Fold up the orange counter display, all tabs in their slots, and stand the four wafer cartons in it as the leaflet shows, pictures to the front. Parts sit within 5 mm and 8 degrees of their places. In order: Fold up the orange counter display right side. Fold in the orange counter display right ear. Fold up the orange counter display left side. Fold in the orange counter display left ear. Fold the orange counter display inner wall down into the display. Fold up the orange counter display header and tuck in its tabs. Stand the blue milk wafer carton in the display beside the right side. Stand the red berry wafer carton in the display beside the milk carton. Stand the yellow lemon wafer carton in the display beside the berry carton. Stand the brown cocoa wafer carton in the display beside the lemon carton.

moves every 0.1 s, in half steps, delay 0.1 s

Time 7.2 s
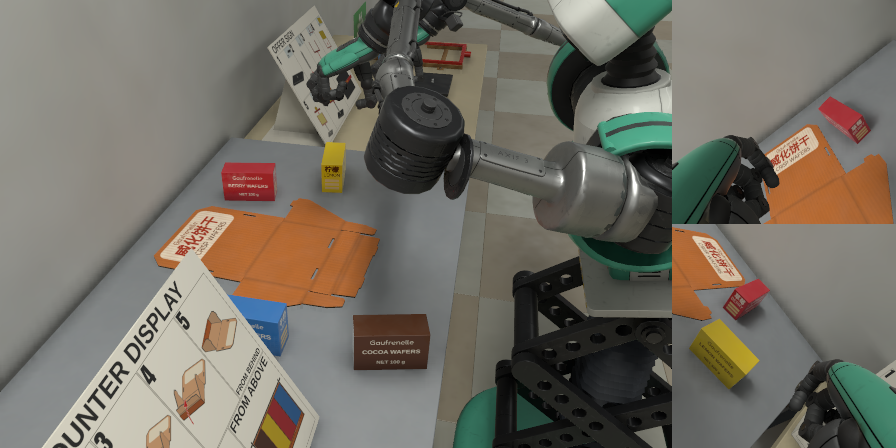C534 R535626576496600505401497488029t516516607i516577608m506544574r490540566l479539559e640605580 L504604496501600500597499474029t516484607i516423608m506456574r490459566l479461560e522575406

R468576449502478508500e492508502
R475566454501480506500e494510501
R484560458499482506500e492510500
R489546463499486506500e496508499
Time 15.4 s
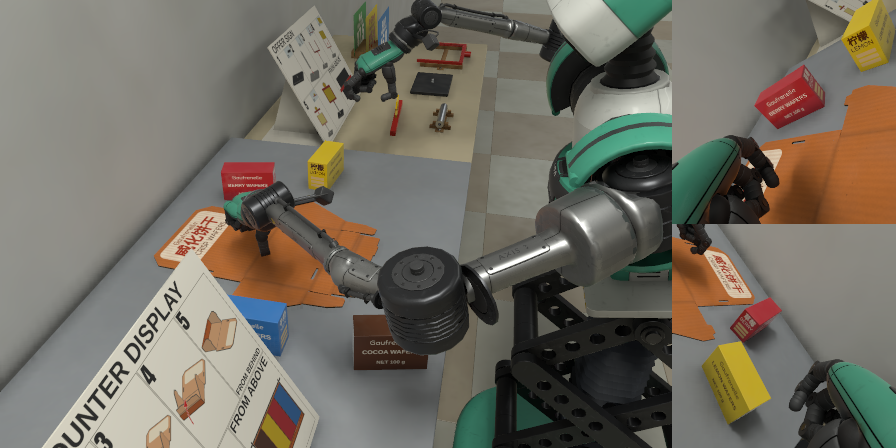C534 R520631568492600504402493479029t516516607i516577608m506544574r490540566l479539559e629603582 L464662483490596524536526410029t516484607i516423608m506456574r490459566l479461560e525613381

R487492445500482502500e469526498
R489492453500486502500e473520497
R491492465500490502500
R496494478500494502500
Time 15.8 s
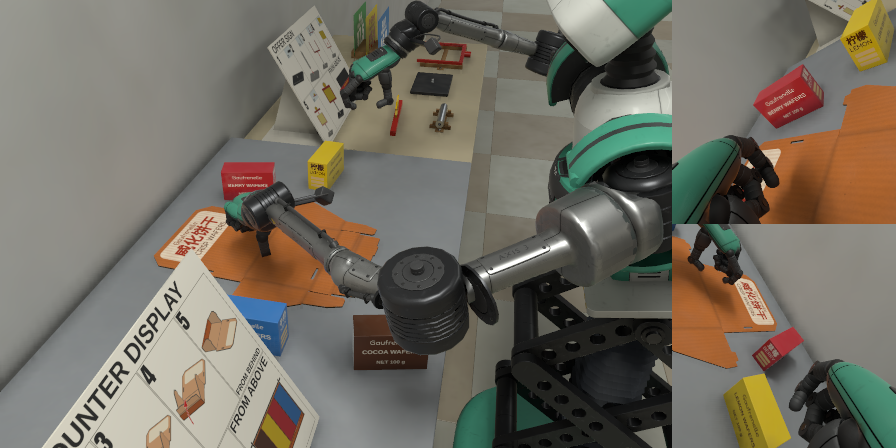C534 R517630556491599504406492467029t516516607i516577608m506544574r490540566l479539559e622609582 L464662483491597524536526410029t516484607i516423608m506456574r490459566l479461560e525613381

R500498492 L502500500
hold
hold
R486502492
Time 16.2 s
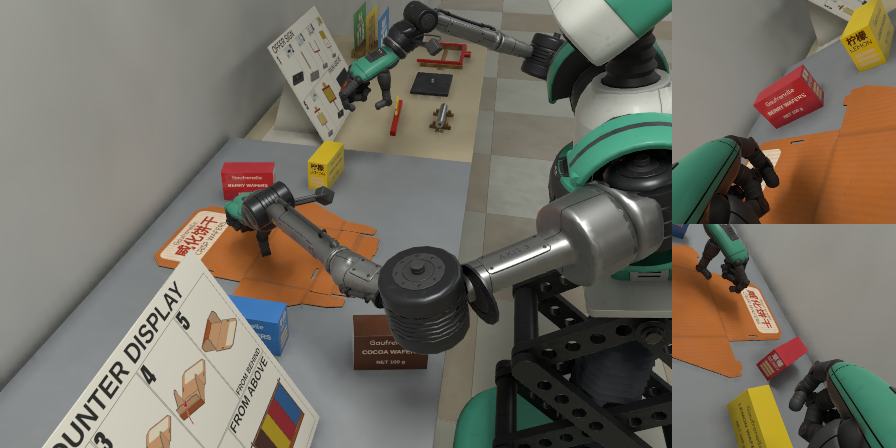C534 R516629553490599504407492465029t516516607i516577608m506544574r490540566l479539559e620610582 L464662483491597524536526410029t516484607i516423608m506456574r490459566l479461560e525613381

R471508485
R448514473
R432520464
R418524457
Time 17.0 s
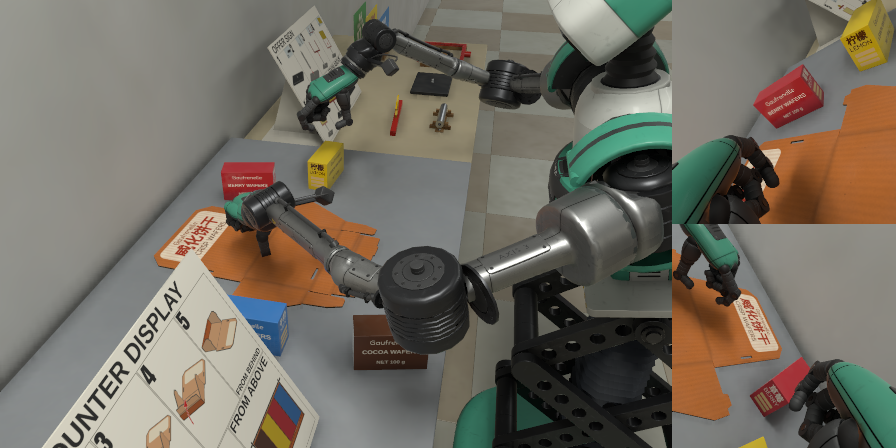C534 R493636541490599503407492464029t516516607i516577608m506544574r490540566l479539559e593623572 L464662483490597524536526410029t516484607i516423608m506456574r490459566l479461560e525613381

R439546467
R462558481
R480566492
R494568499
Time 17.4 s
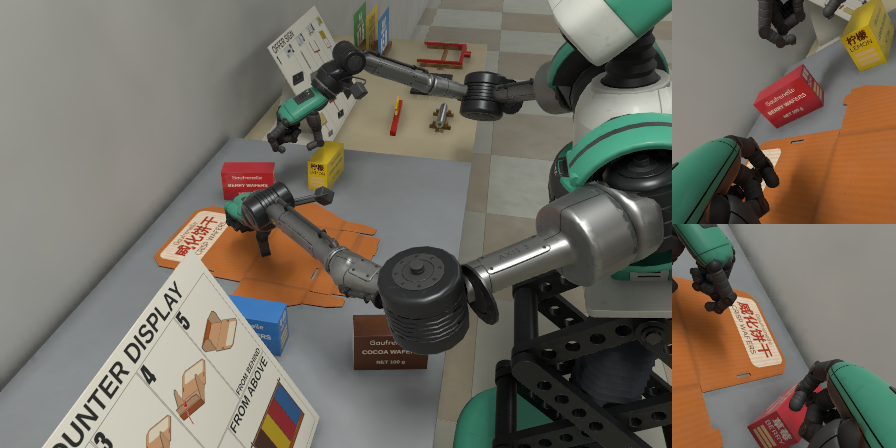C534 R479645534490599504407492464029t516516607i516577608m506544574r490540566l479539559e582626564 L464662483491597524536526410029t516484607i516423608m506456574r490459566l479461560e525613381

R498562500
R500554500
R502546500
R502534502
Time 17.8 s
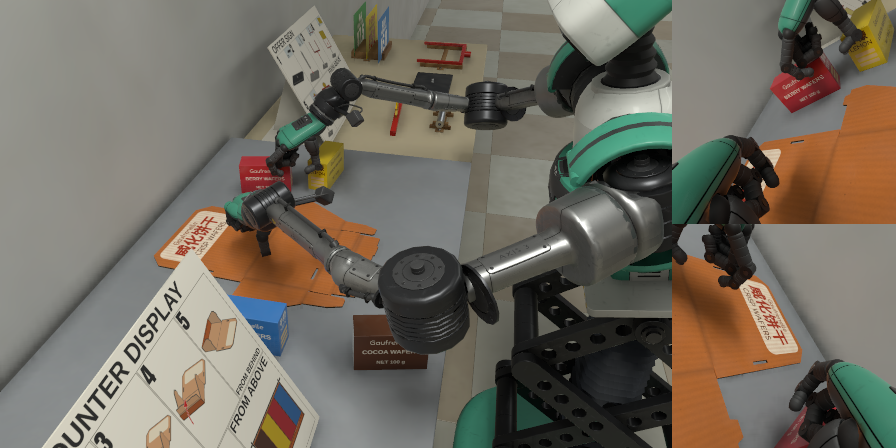C534 R478659534489599503407491464029t516516607i516577608m506544574r490540566l479539559e585631563 L464662483491597524536526410029t516484607i516423608m506456574r490459566l479461560e525613381

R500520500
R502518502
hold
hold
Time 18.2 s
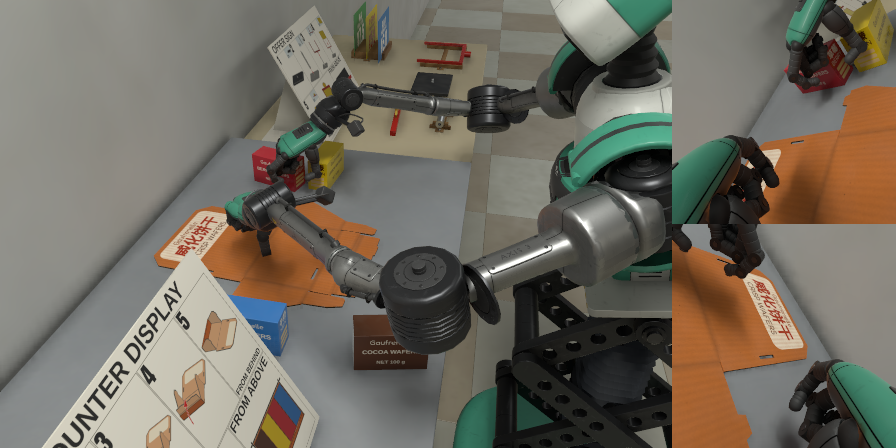C534 R478662534488599504407490464029t516516607i516577608m506544574r490540564l479539559e585632562 L465662483490597524536526410029t516484607i516423608m506456574r490459566l479461560e525613381

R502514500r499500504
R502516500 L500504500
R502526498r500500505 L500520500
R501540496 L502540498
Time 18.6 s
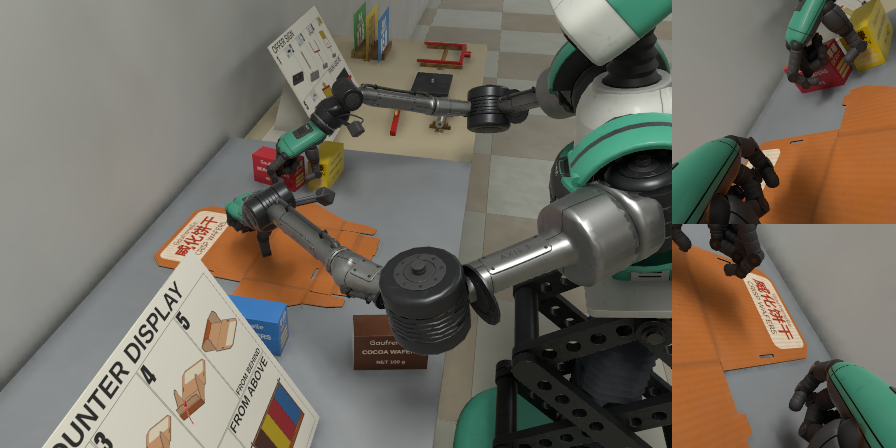C534 R478662534488599504407490464029t516516607i516577608m506544574r490540563l479539559e585632562 L465662483490597524536526410029t516484607i516423608m506456574r490459566l479461560e525613381

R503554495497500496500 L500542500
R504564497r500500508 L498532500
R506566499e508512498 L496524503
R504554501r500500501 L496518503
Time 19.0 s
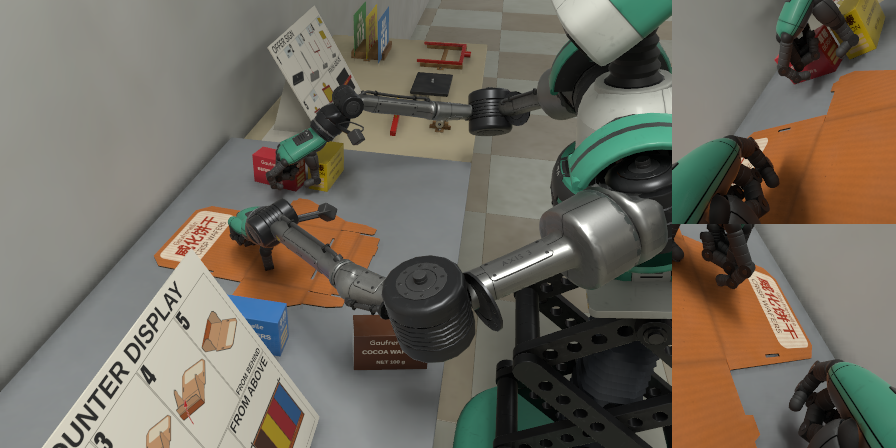C534 R477665533486599506407489464029t516516607i516577608m506544574r490540568l478540555e586634561 L465669482490596525536526410029t516484607i516423608m506456574r490459566l479461560e526617382

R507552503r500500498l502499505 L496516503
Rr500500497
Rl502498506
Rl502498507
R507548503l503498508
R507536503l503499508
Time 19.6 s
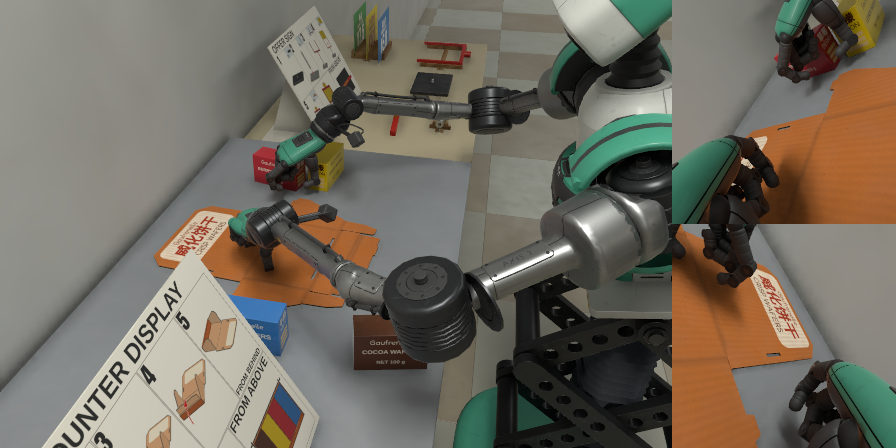C534 R477665533486599507408489463029t516516607i516577608m506544574r490540566l477539554e585633562 L465670482490597524536526410028t516483607i516423608m506456574r490459566l479461560e526617382

R507516503l503500508
R507482503l502500508
R502446502l502501508 L497516505
R498412500l502502505 Lt501501501e500498502
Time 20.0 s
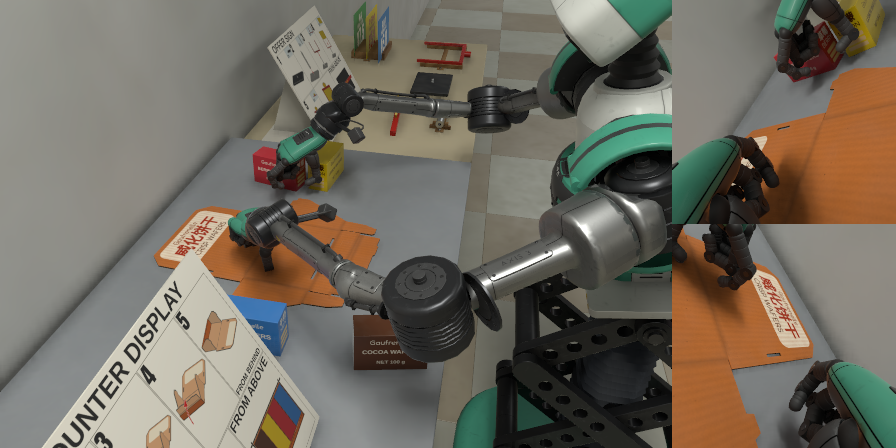C534 R479664533489599506407492464029t516516607i516577608m506544574r490540566l480538561e585632562 L465670482490597524536526410028t516483606i516423608m506456574r490459566l479461560e526617382

R498402500l501500499
R498424500l499501496
R498452500
R498476500l499500497
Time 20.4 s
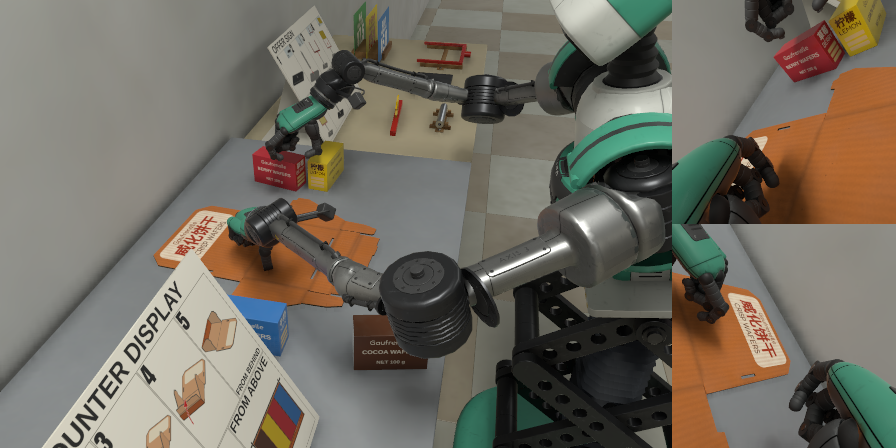C534 R479646533489599504407491464029t516516607i516577608m506544574r490540566l480539563e582627564 L465670482490597524536526410028t516483607i516423608m506456574r490459566l479461560e525616382

hold
Rl500500499 Lt500502501
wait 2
Lt500502500
R496504501
hold
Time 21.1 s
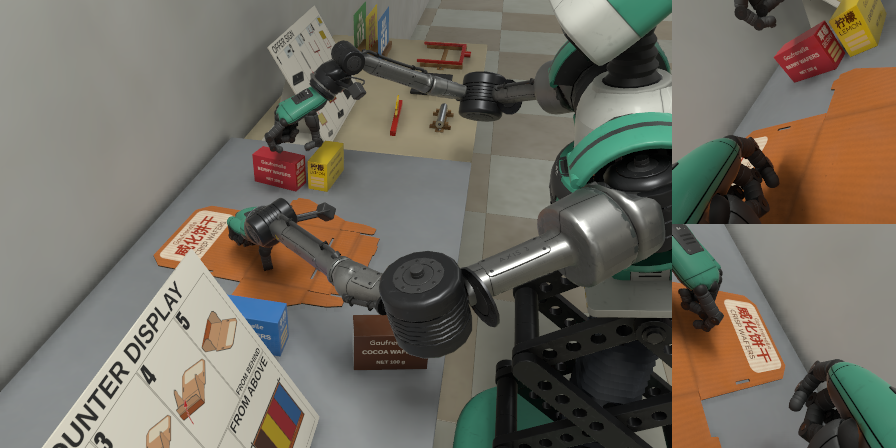C534 R479643533489599503407491464029t516516607i516577608m506544574r490540566l478539560e581626564 L465670483490597524536526410029t516483607i516423608m506456574r490459566l479461560e525616382

R496504501
hold
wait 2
R497506496500494500500 L499516496
R497510493500488500500 L498518490
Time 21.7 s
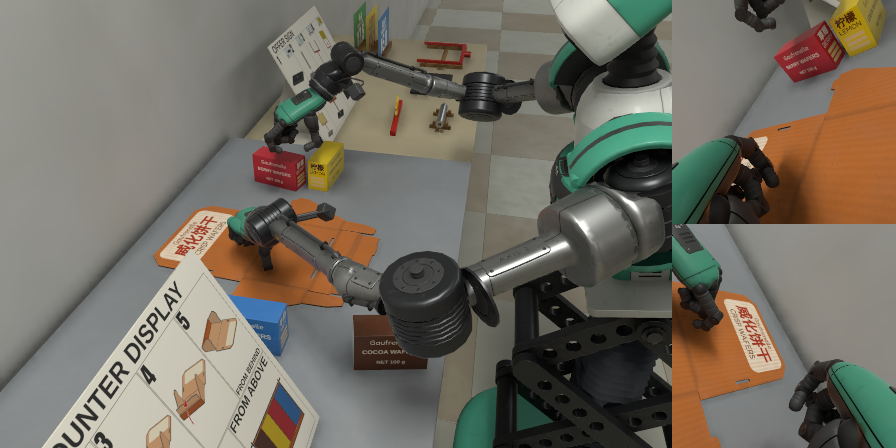C534 R478643533489599503407491464029t516516607i516577608m506544574r490540566l478539560e581626564 L465670483490597524536526410029t516483607i516423608m506456574r490459566l479461560e525616382

R496524491500486500500 L498518488
R496536489500486500500 L497518486t499504501
R496552491500488500500
R495560495 Lt498506501
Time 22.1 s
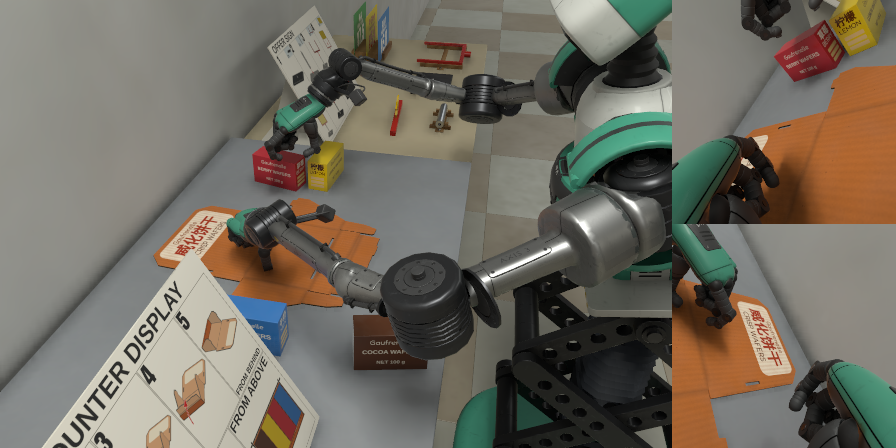C534 R478648531489599502411491456029t516516607i516577608m506544574r490540566l478539560e581627563 L465670482490597524536526410026t518480607i516423608m506456574r490459566l479461560e526616381

R497566496 Lt498507501
R498562498 Lt497508501
R498548500 L498518492500500500500t497509500
R498530500 Lt496509500
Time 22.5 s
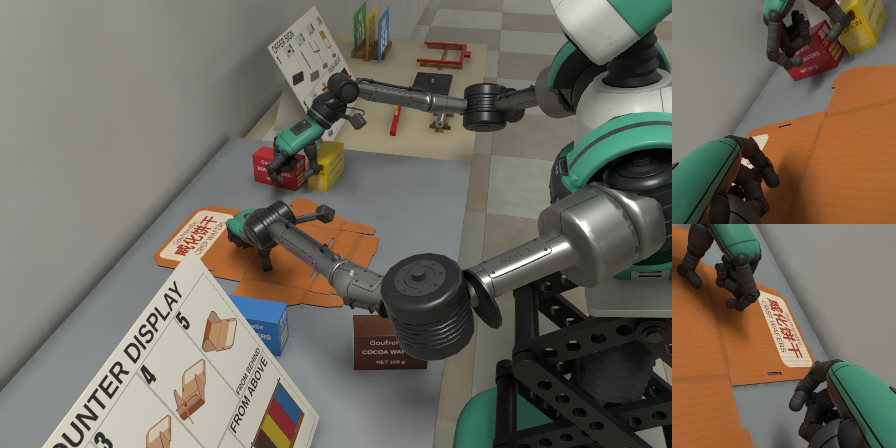C534 R478660530488599502412491454029t516516607i516577608m506544574r490540566l478539560e583632561 L465670481490597524536526410025t518480607i516423608m506456574r490459566l479461560e526616381

R498516498 Lt497509500
hold
R498502500 Lt498509500
Lt498509499
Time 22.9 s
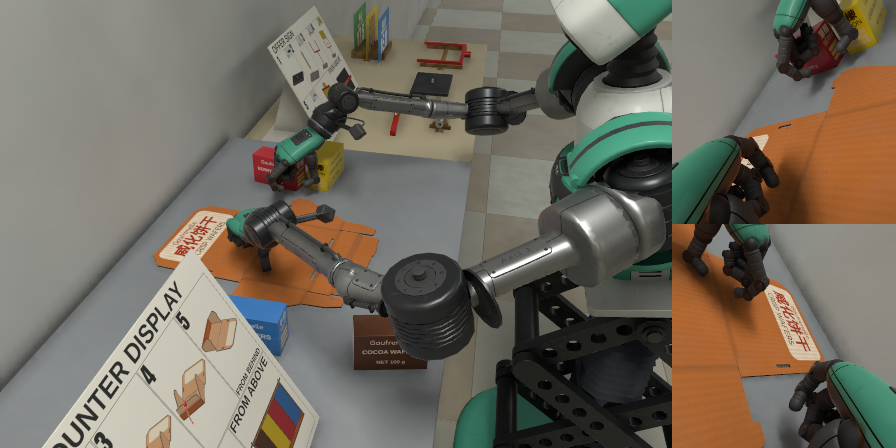C534 R478664530488599502412490454029t516516607i516577608m506544574r490540566l478539560e584633561 L465670481490597524536526410027t515482607i516423608m506456574r490459566l479461560e526616381

R498504500 L499520494
R498514502 L500520498t499509499
R499524506 L502520500
R500532508 L502520500t500509498
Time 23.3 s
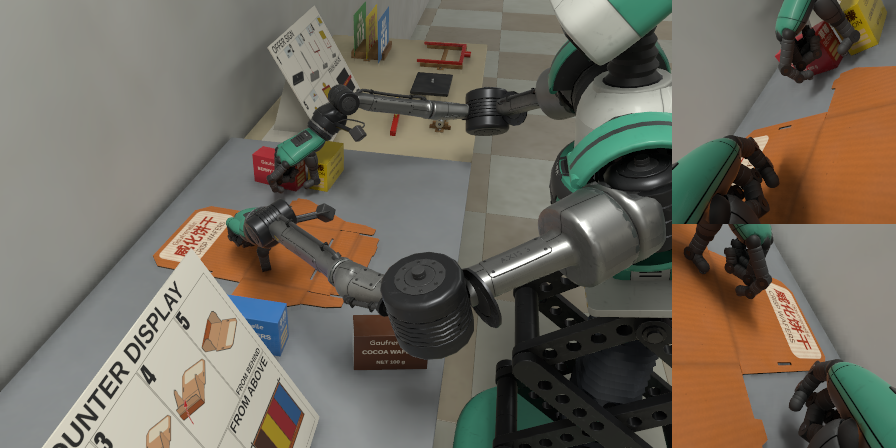C534 R478666531488599502412490453029t516516607i516577608m506544574r490540566l478539560e584633561 L465669482490597524536526410029t515484608i516423608m506456574r490459566l479461560e526616381

R500532508 Lt500508498
R499528504 Lt501507498
R501528504
R500524502l501498504 Lt502506498
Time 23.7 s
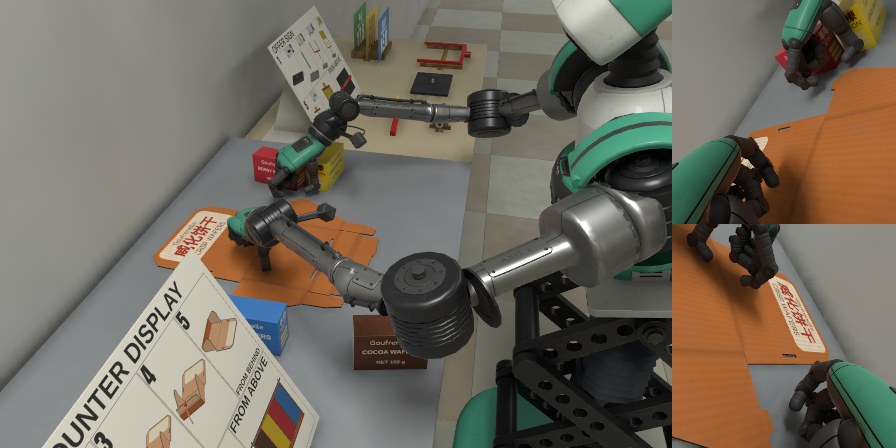C534 R478669532487599503412490453029t516516607i516577608m506544574r490540566l478540556e585634561 L465669482490597524536526410030t514485607i516423608m506456574r490459566l479461560e525616382

Lt503506498
Rl501498506
Lt503506498
R500522500l502498507
R499526494 L500526498t504506497
R498528488l502498508 L500530498
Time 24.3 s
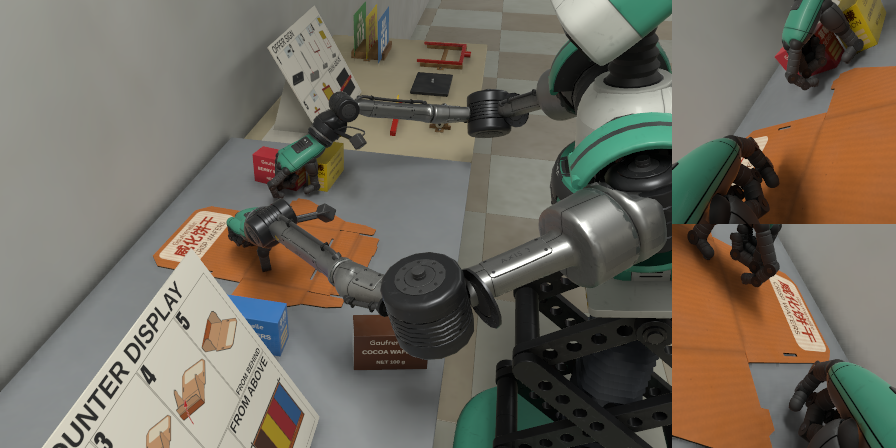C534 R478669532487599504412491453029t516516607i516577608m506544574r490540566l478539555e585634560 L465669482490597524536526410029t514484607i516423608m506456574r490459566l479461560e526616382

R497530484 L502530498
R495528487l501499509 Lt504506498
R497522493l501499509
R498514500491500498500
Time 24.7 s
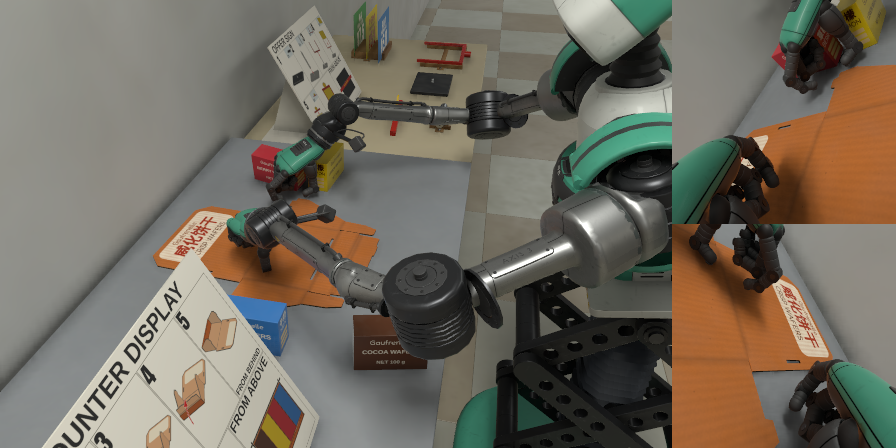C534 R477669529487599504412491453029t516516607i516577608m506544574r490540566l479539556e584635559 L465670481489597524536526410028t515483606i516423608m506456574r490459566l479461560e526616382

R500502502489500498500l501500510
R500492502487500498500l501500510
R497482496486500501500 Lt504507498
R494472491486500503500l501500506
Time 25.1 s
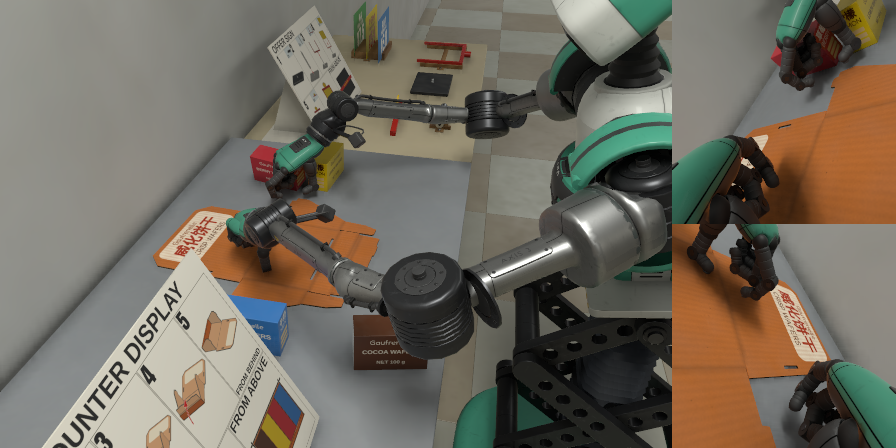C534 R477667528487599501412489453029t516516607i516577608m506544574r490540566l479539563e584634560 L464670481490597523536525410029t515483606i516423608m506456574r490459566l479461560e525616382

R493462483486500503500l501501504e495490505
R490454478486498503500l500500496 Lt504506498
R488456472486498503500l500500494
R485460466487498505500
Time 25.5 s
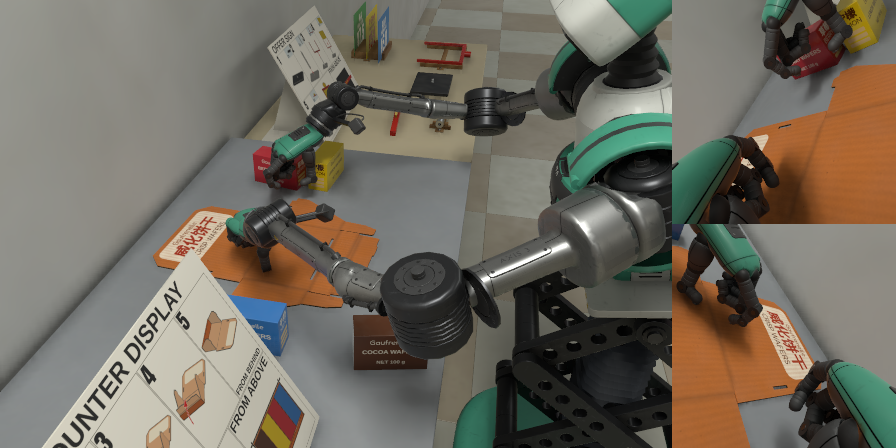C534 R476659525486599492413484454029t516516607i516577608m506544574r490540566l480539568e583633560 L464670481490597523536525410029t516484607i516423608m506456574r490459566l479461560e525616382

R485466462487498505500l500500498
R484472458486498503500l500500498
R483478454486498503500
R483484452486498503500l500500498
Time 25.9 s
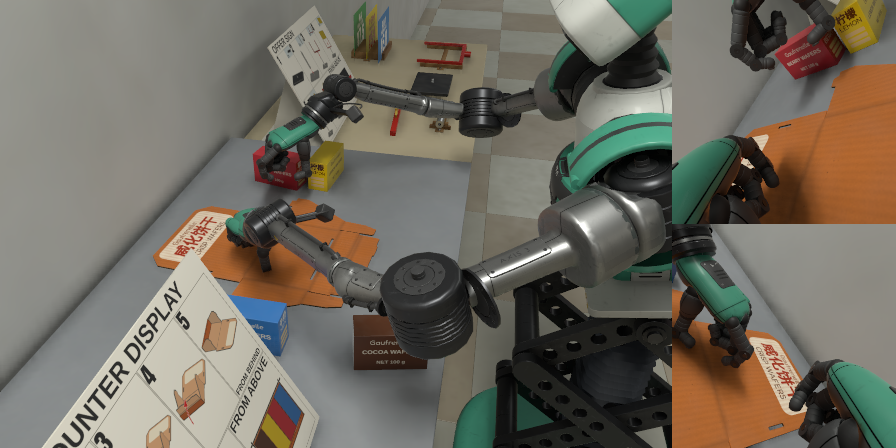C534 R474651517483597482414476455029t516516607i516577608m506544574r490540566l479539562e580633558 L464670481490597523536525410029t516484607i516423608m506456574r490459566l479461560e525616382

R480492451487498505500l500500498
R480500451489498504500
R480508451489498504500
R482514450490498502500
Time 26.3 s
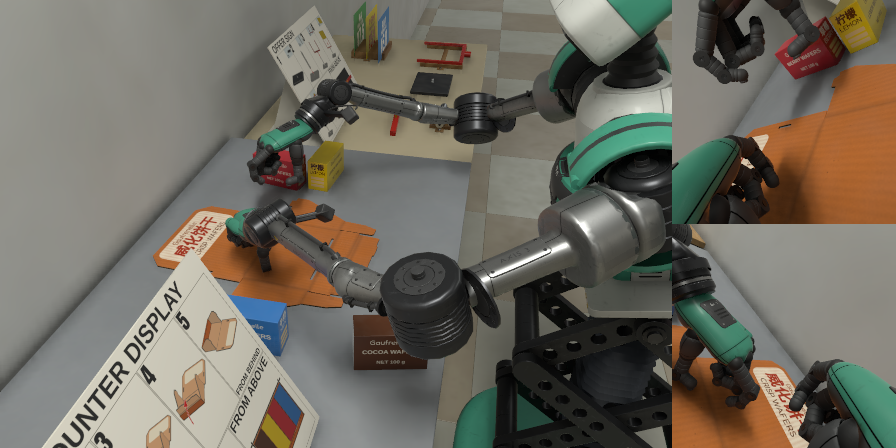C534 R470649506480594473416470456029t516516607i516577608m506544574r490540566l479539560e576634553 L464670481490597523536525410029t516484607i516423608m506456574r490459566l479461560e525616382

R483520454494498501500
R483526456
R485530462
R488530468 Lt503506499
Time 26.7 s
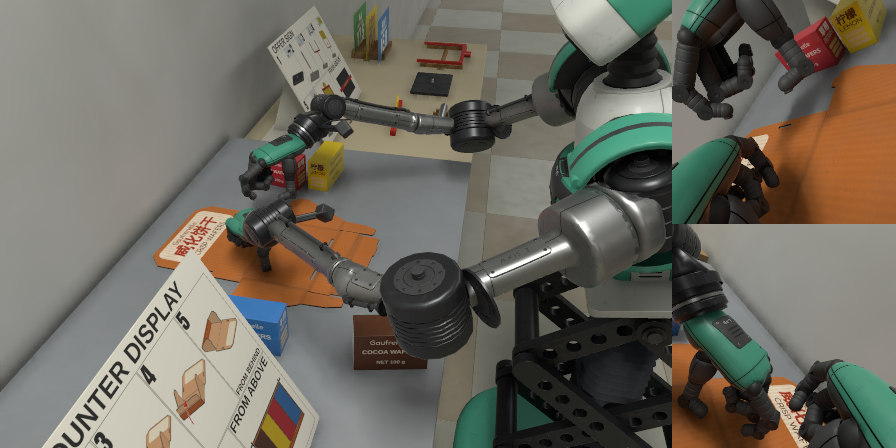C534 R467652496480593469417467456029t516516607i516577608m506544574r490540566l479539560e573636548 L464670481490597523536525410029t516484607i516423608m506456574r490459566l479461560e525616382

R490520481
hold
hold
hold
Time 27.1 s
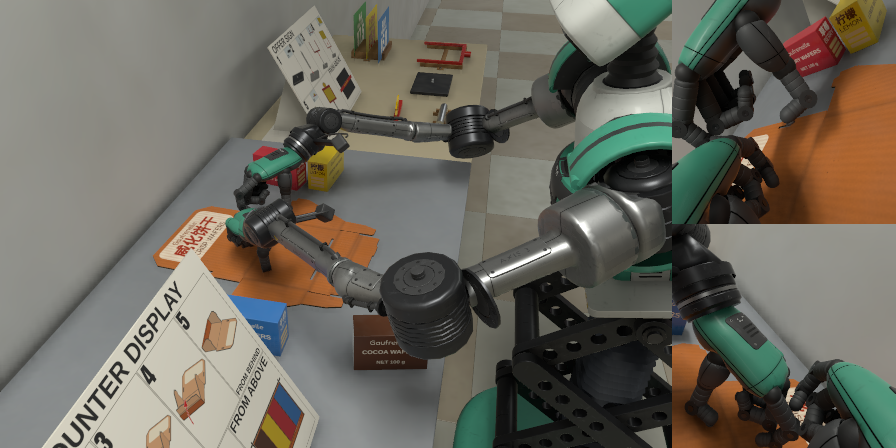C534 R465656491479593469417467456029t516516607i516577608m506544574r490540566l479539560e572638544 L464670481490597523536525410029t516484607i516423608m506456574r490459566l479461560e525616382

R509498513502502500500 L515528495
R519490525506504497500 L526526489
R535478544513506495500 L543524478
R550472558517508493500 L557524471
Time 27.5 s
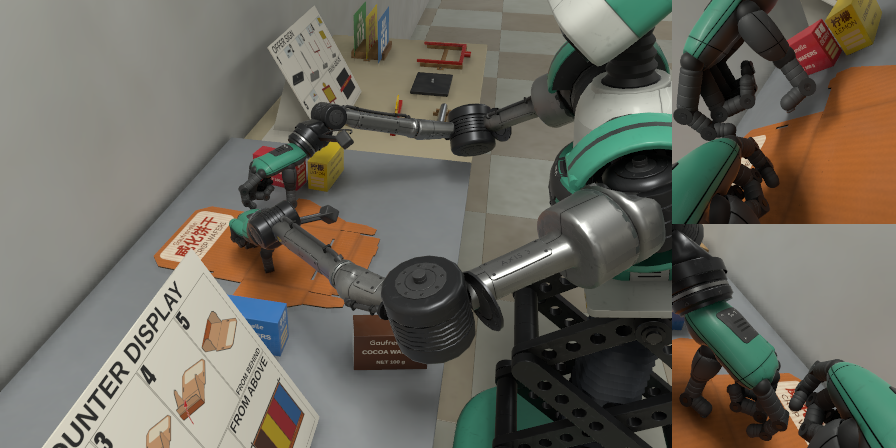C534 R468654495480594472415469457029t516516607i516577608m506544574r490540566l479539560e574638547 L467670480490597523536525410028t515483607i516423608m506456574r490459566l479461560e526616380

R562476569521510492500 L563524467
R565486575522510490500 L561524470e525498450
R566500577524510489500 L550524474e521498459
R565514575522510490500e555480555 L537524481e517502472
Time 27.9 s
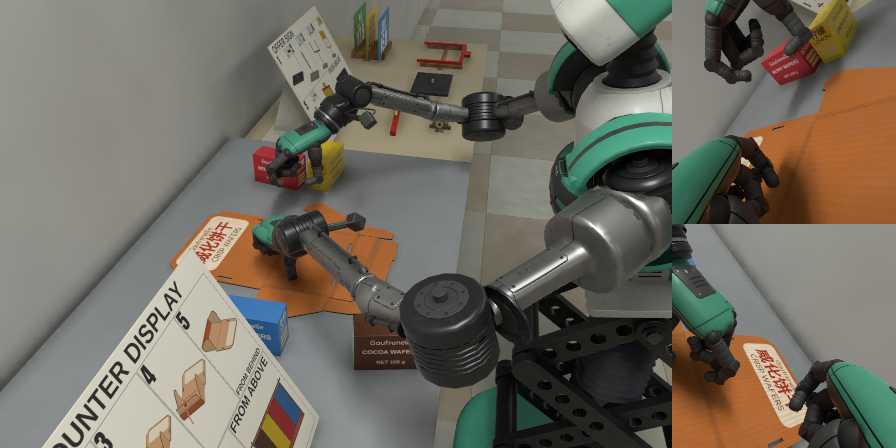C534 R481650510483598488411480459029t516516607i516577608m506544574r490540566l479539560e582635558 L478670474489597523536526410028t515482607i516423608m506456574r490459566l479461560e530614370

R558528566520508490500 L519524490e510506488
R545536552517506493500 L504524497t505508499
R526548532509504494500 Lt505509499
R511552516506502497500
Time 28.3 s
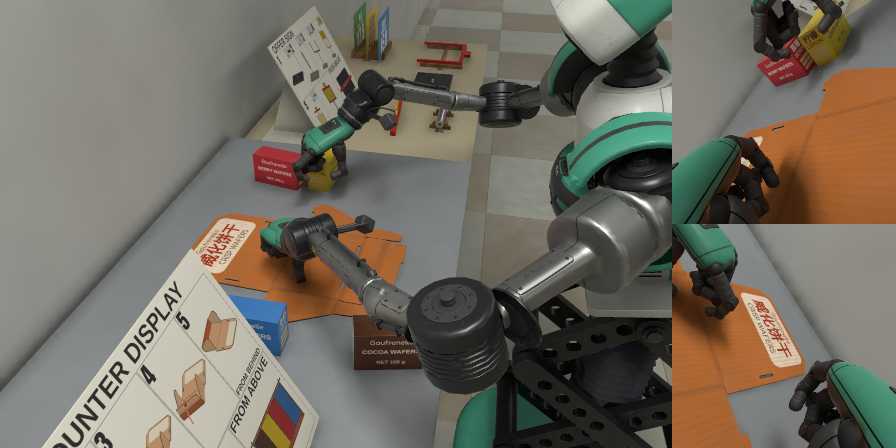C534 R493656523488599502408489463029t516516607i516577608m506544574r490540566l479539560e593632567 L480670473490597523536525410028t516483607i516423608m506456574r490459566l479461560e531613367

R501546506
R498532500
R498516498
Lt503507499
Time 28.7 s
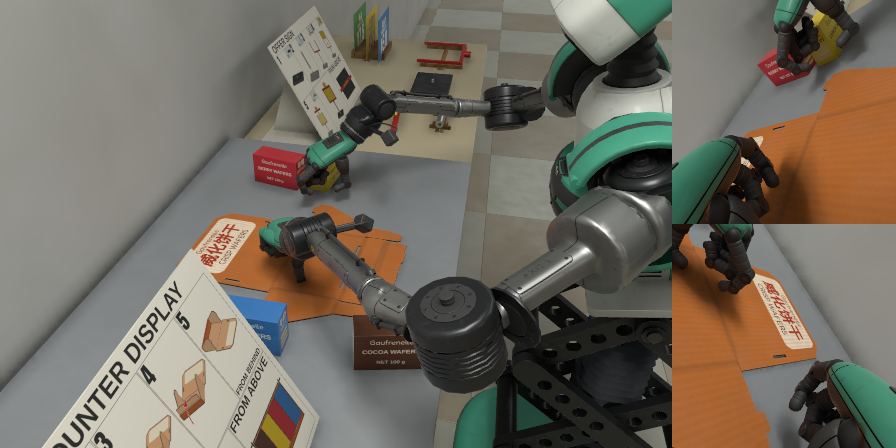C534 R494664524489599503408491463029t516516607i516577608m506544574r490540566l479539560e596634567 L480669473490597523536525410029t517484607i516423608m506456574r490459566l479461560e531613367

R498502500
hold
R496504501
R490512502 L502526498
R483524505 L500526500t502507499
R479532508500498500500
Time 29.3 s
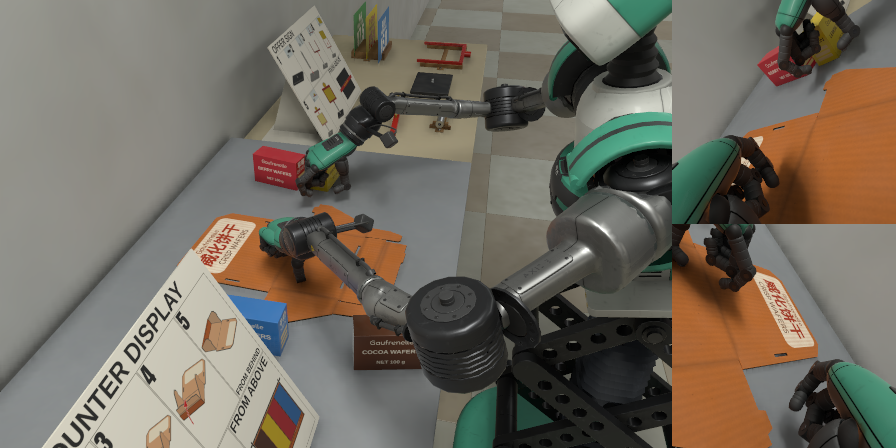C534 R493665524489599503408491463029t516516607i516577608m506544574r490540566l479539560e596634567 L480669473490597523536525410029t517484607i516423608m506456574r490459566l479461560e531613367

R481534506
R487526505500498500500
R492518502 L502526498
hold
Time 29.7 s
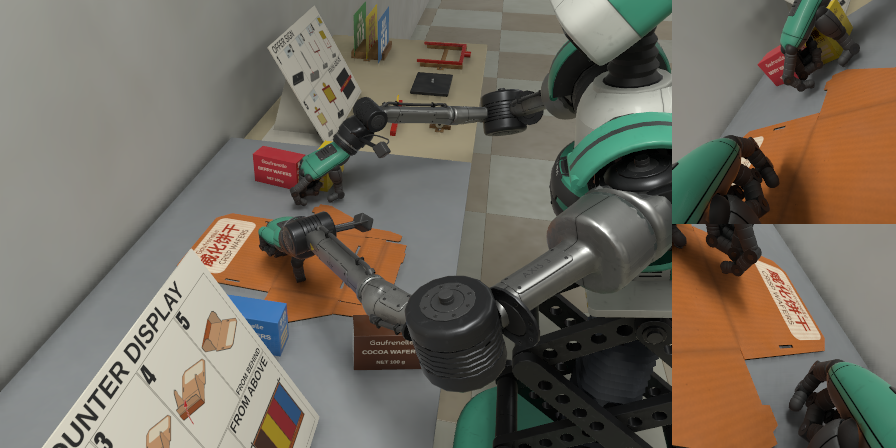C534 R490671526489599503408491462029t516516607i516577608m506544574r490540566l479539560e595636565 L480669474490597523536525410030t517485607i516423608m506456574r490459566l479461560e531613368

Lt501506499
R498504500
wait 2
R495504493 Lt501505499
R493506487t501500500 Lt500505499
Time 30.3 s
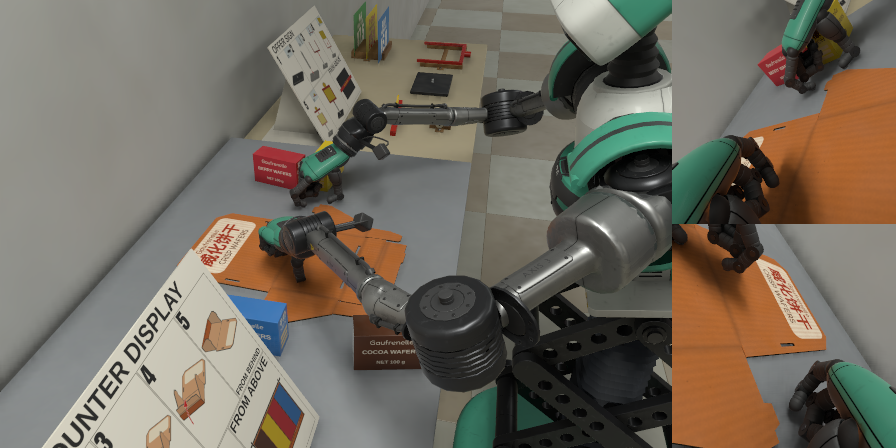C534 R490671526489599503408491461029t516517607i516577608m506544574r490540566l479539560e595636565 L480669474490597523536525410031t517485607i516423608m506456574r490459566l479461560e531613368

R493506483
R493504485
R494498491498500500500
R495492495496500501500
